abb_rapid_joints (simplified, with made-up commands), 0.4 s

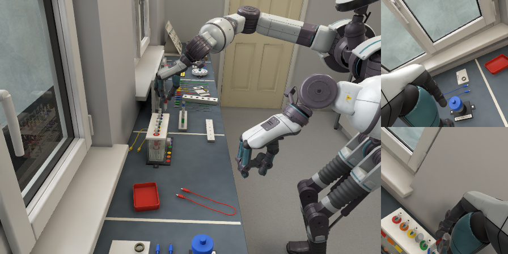R joints 123 21 -104 88 60 -59 62, 862 75 265, 11 -4 -99, 96 28 9, 2, tips 21 44 153, 34 66 155, 9 68 154. L joints 107 105 -77 120 70 -65 42, 525 626 307, 0 1 -100, -93 -38 0, 15, tips 22 -34 153, 23 -83 155, 9 -54 93. Torso joints 472. Base. Camera 643 1279 777, 8 -88 -48, -99 -11 4
T_ROB_R: MoveAbsJ [123.5,20.8,-103.8,87.8,59.9,-58.6,62.4], v10, fine, tool0;
T_ROB_R: g_MoveTo 2.1;
T_ROB_R: Set_thumb [21.0,44.4,153.1];
T_ROB_R: Set_index [34.1,65.7,154.9];
T_ROB_R: Set_middle [8.5,68.1,154.0];
T_ROB_L: MoveAbsJ [106.6,104.9,-77.4,120.0,70.1,-65.2,42.1], v10, fine, tool0;
T_ROB_L: g_MoveTo 14.5;
T_ROB_L: Set_thumb [21.5,-33.7,153.1];
T_ROB_L: Set_index [23.0,-82.9,155.1];
T_ROB_L: Set_middle [8.6,-54.3,92.8];
Set_torso [472.4];
Set_base [0.0,0.0,0.0];

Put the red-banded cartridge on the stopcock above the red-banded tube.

T_ROB_R: MoveAbsJ [123.0,9.8,-102.5,78.0,61.1,-60.2,63.0], v300, fine, tool0;
T_ROB_R: g_MoveTo 0.0;
T_ROB_R: Set_thumb [23.2,56.6,149.0];
T_ROB_R: Set_index [32.1,59.3,152.9];
T_ROB_R: Set_middle [8.9,62.8,152.1];
T_ROB_L: MoveAbsJ [106.6,104.9,-77.3,120.0,70.2,-65.2,42.2], v10, fine, tool0;
T_ROB_L: g_MoveTo 14.4;
T_ROB_L: Set_thumb [21.2,-33.3,153.1];
T_ROB_L: Set_index [23.1,-83.0,155.0];
T_ROB_L: Set_middle [8.6,-54.2,92.8];
Set_base [0.1,0.0,0.0];
